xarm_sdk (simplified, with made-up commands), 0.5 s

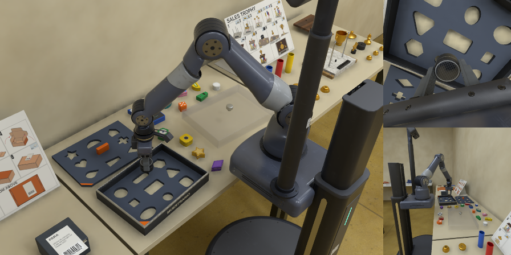R 378 353 104, -1 -1 -100, -75 66 0, 47. Base. Camera -524 1036 1232, 54 -54 -65, -69 -72 2
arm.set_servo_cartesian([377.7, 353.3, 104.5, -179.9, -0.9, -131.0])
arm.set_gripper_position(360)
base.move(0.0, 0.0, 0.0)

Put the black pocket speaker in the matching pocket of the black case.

arm.set_servo_cartesian([394.8, 453.1, 87.7, -180.0, -0.5, -130.2])
arm.set_gripper_position(284)
base.move(0.0, -0.1, 0.0)
